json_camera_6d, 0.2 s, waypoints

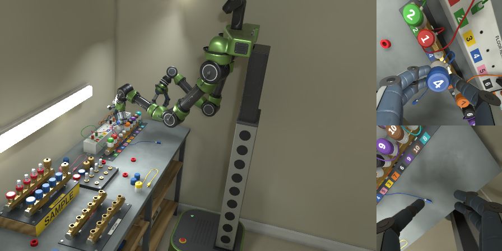R -187 -135 2406, -10 90 42, 81 -17 56, 50, tips 0 -34 146, 12 33 146, -12 33 147. L -429 -19 2229, -7 92 39, -66 -34 67, 28, tips 0 23 144, 12 -22 146, -12 -22 145. Base. Camera 1119, 10 -90 -41
{"right": {"position": [-0.187, -0.135, 2.406], "rotation": [-0.577, -0.395, 0.715, 0.810, -0.167, 0.561], "gripper": 0.050, "thumb": [0.000, -0.034, 0.146], "index": [0.012, 0.033, 0.146], "middle": [-0.012, 0.033, 0.147]}, "left": {"position": [-0.429, -0.019, 2.229], "rotation": [-0.751, 0.210, -0.626, -0.657, -0.336, 0.675], "gripper": 0.028, "thumb": [0.000, 0.023, 0.144], "index": [0.012, -0.022, 0.146], "middle": [-0.012, -0.022, 0.145]}, "base": [0.000, 0.000, 0.000]}

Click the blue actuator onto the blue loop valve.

{"right": {"position": [-0.187, -0.134, 2.405], "rotation": [-0.576, -0.396, 0.715, 0.810, -0.164, 0.562], "gripper": 0.051, "thumb": [0.000, -0.033, 0.146], "index": [0.012, 0.032, 0.146], "middle": [-0.012, 0.033, 0.147]}, "left": {"position": [-0.441, 0.025, 2.232], "rotation": [-0.712, 0.224, -0.665, -0.699, -0.308, 0.645], "gripper": 0.013, "thumb": [0.000, -0.011, 0.128], "index": [0.012, 0.007, 0.133], "middle": [-0.012, 0.008, 0.130]}, "base": [0.000, -0.001, 0.000]}
